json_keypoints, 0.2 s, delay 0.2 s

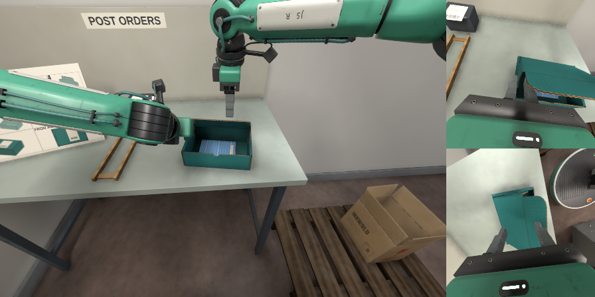R 608 -9 220, 7 -1 -100, -100 6 -7, 62. L 591 136 147, 78 -6 -62, -8 -100 1, 15. Base. Head 1 41. Camera 140 2 466, 75 1 -66, 2 -100 0
{"right": {"points": [599.7, -7.7, 339.6, 649.1, -12.0, 222.8, 567.2, -6.9, 217.0]}, "left": {"points": [497.3, 143.5, 222.0, 589.6, 118.1, 147.6, 592.4, 153.4, 147.3]}, "base": [0.0, 0.0, 0.000], "head": [0.020, 0.717]}

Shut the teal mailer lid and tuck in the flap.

{"right": {"points": [599.3, -7.7, 340.0, 648.8, -11.9, 223.2, 566.8, -6.8, 217.4]}, "left": {"points": [473.8, 174.1, 207.8, 558.6, 136.6, 131.0, 564.6, 155.7, 130.9]}}
